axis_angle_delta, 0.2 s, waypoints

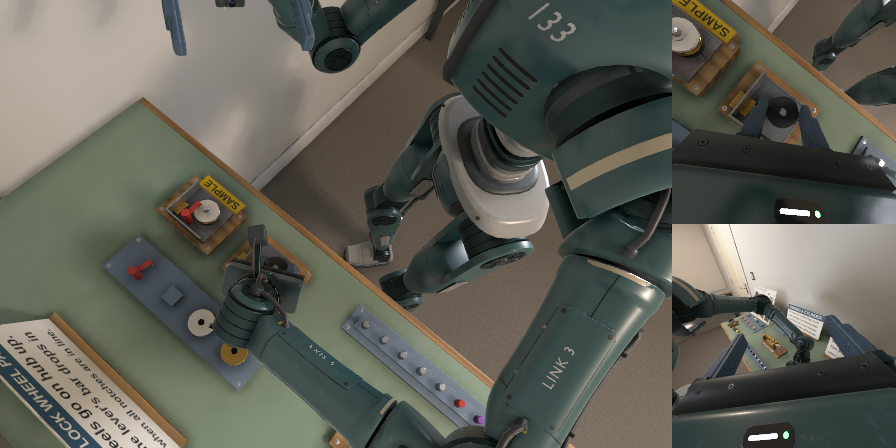R 410 26 438, -10 99 -9, 99 11 9, 110. L 397 142 53, -23 -52 -82, -92 38 1, 43. Base. Camera 412 350 745, -17 -36 -92, -98 16 12

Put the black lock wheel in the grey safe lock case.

right position: 0.0 0.0 0.0
left position: -0.1 0.0 -0.5; gripper: 3.3
base: 0.0 0.0 0.0
